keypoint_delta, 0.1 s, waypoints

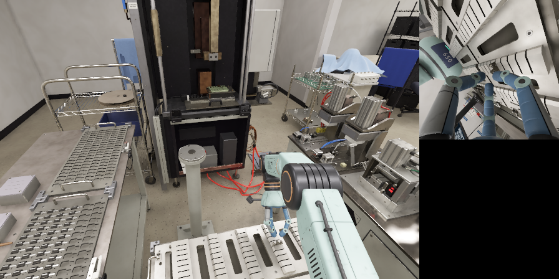R 245 685 435, 3 71 -71, 79 42 45, 16, tips 0 -16 146, 14 8 146, -14 8 147. Base. Camera 1550, 0 54 84, 100 0 0

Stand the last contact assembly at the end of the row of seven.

R486511500523500497529499506i500500500m500501500 B501500500
